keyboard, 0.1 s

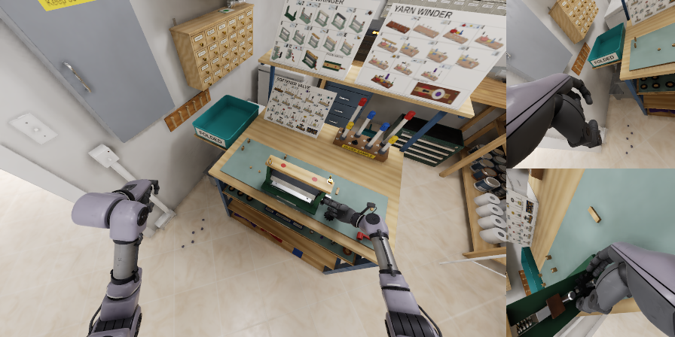R 351 762 341, -87 1 50, 28 84 47, 53, tips 15 12 125, 23 80 125, 5 79 126, -12 42 59, -28 39 53. L -357 562 256, -3 100 4, 14 4 -99, 17, tips 16 -24 108, 23 -69 110, 5 -44 74, -11 -40 66, -27 -38 60. Base. Head 0 55. Camera 852, 0 82 57, 100 0 0

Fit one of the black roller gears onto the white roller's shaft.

R> z7 thumb 0 3 0 ring 0 -1 3 little 0 -1 3
